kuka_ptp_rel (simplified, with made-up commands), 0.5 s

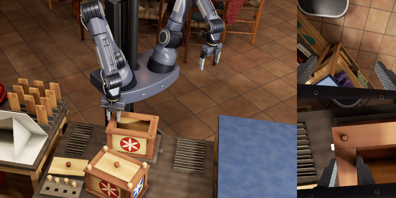R joints 16 7 -14 131 -28 35 40, 278 -351 162, 0 0 -100, 75 66 0, 35. L joints -6 1 -1 120 -22 63 16, 332 240 282, 0 0 -100, 0 100 0, 110. Torso joints 477. Base. Camera 1396 -1118 1350, -59 52 -62, 63 77 4

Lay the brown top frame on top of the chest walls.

R: PTP_REL {A1 0.11, A2 1.16, A3 -0.21, A4 0.21, A5 -0.40, A6 -1.37, A7 0.46}
R: GRIP(0.0)
